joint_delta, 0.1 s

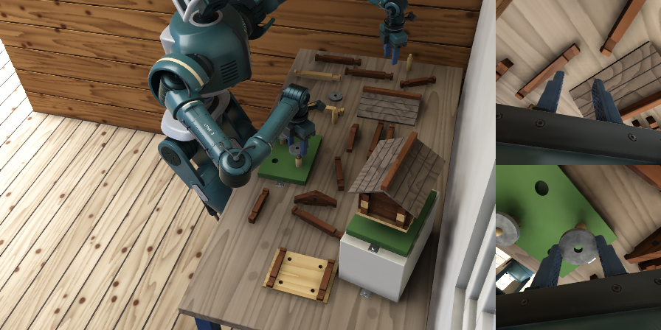R joints 71 30 -80 118 -104 98 16, 354 -73 99, -1 0 -100, 93 -36 -1, 47. L joints 103 68 -115 81 -83 78 -120, 474 472 111, 0 0 -100, 75 -66 0, 40. Torso joints 383. Base. Camera 924 -1248 1359, -38 59 -71, 88 47 -8

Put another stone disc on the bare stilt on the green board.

R499500499500499499500490 L483458485350540489380500 T501 B500500500
